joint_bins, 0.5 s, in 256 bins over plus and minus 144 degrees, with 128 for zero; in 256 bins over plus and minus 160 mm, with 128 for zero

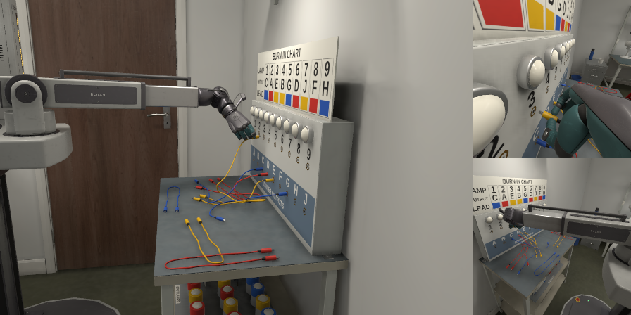R joints -13 88 185 -48 -72 126, 819 30 220, 57 -3 -82, -4 -100 1, 0, tips 18 37 104, 20 57 103, 7 33 70, -8 29 63, -17 31 56. Torso joints 700. Base. Camera 398 -1246 469, 26 94 -23, 97 -26 2

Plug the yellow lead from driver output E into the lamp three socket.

129 129 149 131 124 123 1 128 128 128 128 128 128 128 128 128 128 128 128 128 128 128 128 128 128 128
